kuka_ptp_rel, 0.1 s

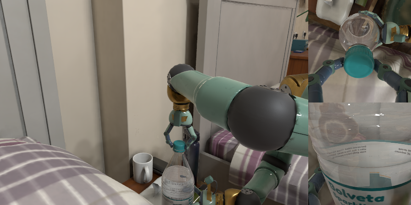R joints 9 20 -44 116 109 64 -11, 417 -105 158, 96 -27 -8, -27 -96 -1, 77, tips 0 -35 98, 0 54 91. L joints 117 -2 -94 79 -77 88 -123, 418 -113 310, 0 0 -100, -92 39 0, 25, tips 0 17 95, 0 -19 96. Torso joints 130. Camera 504 416 605, -4 -95 -32, -100 4 0

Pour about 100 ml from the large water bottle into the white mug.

R: GRIP(62.3)
L: GRIP(31.0)
L: SET_thumb({thumb_x 0.0, thumb_y 2.2, thumb_z 0.3})
L: SET_index({index_x 0.0, index_y -2.1, index_z 0.4})
